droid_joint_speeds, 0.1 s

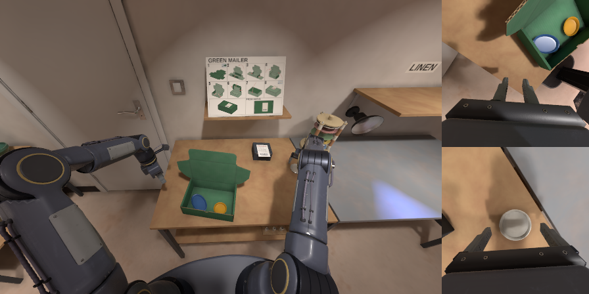R joints 24 65 -35 37 18 59 -6, 593 -585 55, 14 -10 -98, -58 -81 0, 107. L joints 8 37 9 86 -18 62 -53, 515 215 169, -5 -17 -98, -88 -46 13, 30. Torso joints 487. Base. Camera 56 -12 767, 73 -10 -68, -13 -99 0

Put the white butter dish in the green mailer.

[0.07, 0.19, 0.04, -0.08, 0.01, -0.13, 0.02, 0.03, 0.00, 0.00, 0.00, 0.00, 0.00, 0.00, 0.00, 0.72, 0.000, 0.000, 0.000, 0.00]
